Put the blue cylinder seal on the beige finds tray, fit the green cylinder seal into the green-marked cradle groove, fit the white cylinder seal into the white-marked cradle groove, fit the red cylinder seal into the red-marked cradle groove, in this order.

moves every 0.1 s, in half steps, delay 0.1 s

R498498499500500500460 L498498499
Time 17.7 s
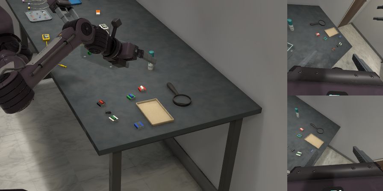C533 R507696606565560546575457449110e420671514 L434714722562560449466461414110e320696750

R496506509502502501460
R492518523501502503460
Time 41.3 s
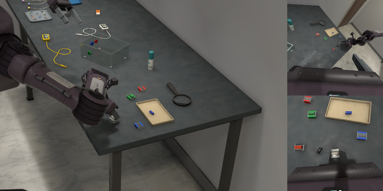C533 R483784651541584536566500425023e467707552 L434714722562560449466461414110e320696750

hold
R498498499500500500510
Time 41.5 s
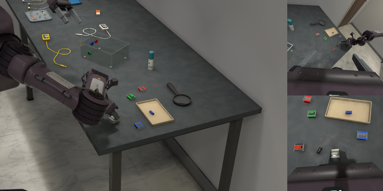C533 R483785651541584536566500425023e467707552 L434714722562560449466461414110e320696750

R498498499500500500508
hold
hold
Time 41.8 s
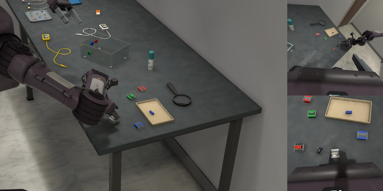C533 R483785651541584536566500425024e467707552 L434714722562560449466461414110e320696750

hold
hold
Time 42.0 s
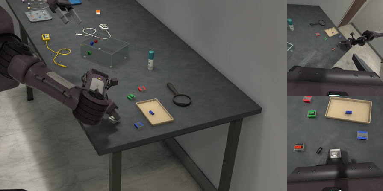C533 R483785651541584536566500425033e467707552 L434714722562560449466461414110e320696750

hold
hold
R498486499
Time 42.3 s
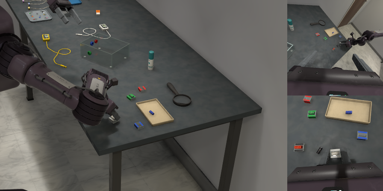C533 R483785651541584536566500425031e467707552 L434714722562560449466461414110e320696750

R495470502500500500506
R482458520e516494532
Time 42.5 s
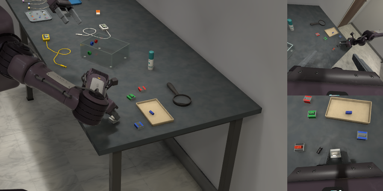C533 R483784652541584536566500425031e467706552 L434714722562560449466461414110e320696750

R465454541500502500500
R452464561501504498500
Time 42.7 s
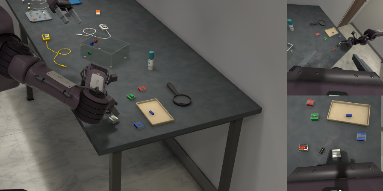C533 R481779653541584536566500425031e469706554 L434714722562560449466461414110e320696750

R443480575501504498500
R441494579501504498500
